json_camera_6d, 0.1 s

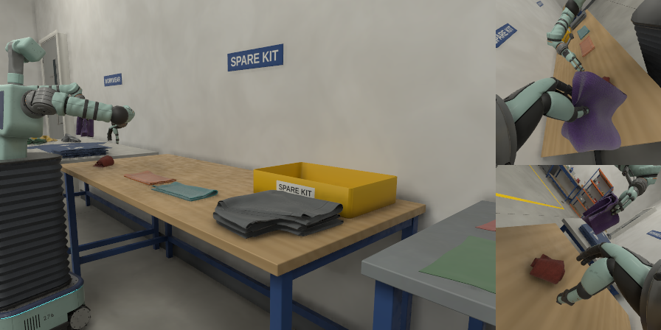R -780 -143 2092, -14 95 27, -77 -27 58, 70, tips 13 -2 104, 18 80 105, 3 80 105. L -1017 -292 2249, 0 99 16, -88 -7 47, 6, tips 16 -36 104, 17 -58 105, 2 -50 109. Base. Camera 349, 0 -99 -16
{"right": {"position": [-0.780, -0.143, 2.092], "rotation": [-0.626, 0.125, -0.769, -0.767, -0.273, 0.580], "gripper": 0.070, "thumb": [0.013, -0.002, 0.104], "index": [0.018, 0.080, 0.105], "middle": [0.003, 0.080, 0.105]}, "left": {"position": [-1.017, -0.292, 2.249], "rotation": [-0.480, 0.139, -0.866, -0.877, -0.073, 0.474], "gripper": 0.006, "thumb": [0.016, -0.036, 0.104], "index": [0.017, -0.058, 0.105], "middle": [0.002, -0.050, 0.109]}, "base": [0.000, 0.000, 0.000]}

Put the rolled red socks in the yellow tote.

{"right": {"position": [-0.782, -0.140, 2.093], "rotation": [-0.620, 0.126, -0.775, -0.772, -0.278, 0.572], "gripper": 0.071, "thumb": [0.013, -0.002, 0.105], "index": [0.018, 0.081, 0.105], "middle": [0.003, 0.081, 0.105]}, "left": {"position": [-1.017, -0.293, 2.249], "rotation": [-0.478, 0.139, -0.868, -0.879, -0.072, 0.472], "gripper": 0.000, "thumb": [0.017, -0.065, 0.087], "index": [0.017, -0.041, 0.099], "middle": [0.005, -0.029, 0.098]}, "base": [0.000, 0.000, 0.000]}
